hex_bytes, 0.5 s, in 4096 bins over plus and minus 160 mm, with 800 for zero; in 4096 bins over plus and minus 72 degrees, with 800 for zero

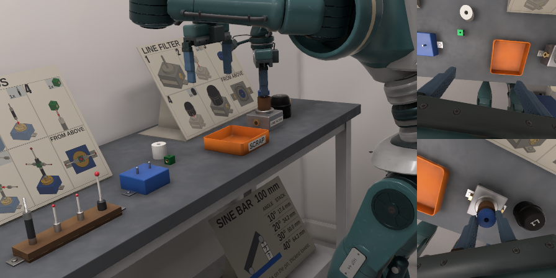R 135 314 1452, -1 100 0, 2 0 100, 33. L -14 215 1228, 0 100 0, 73 0 69, 110. Base. Camera 428, -2 30 95, 100 8 0

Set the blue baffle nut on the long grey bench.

6E08236917FF800847D33800800800800800800000800800800
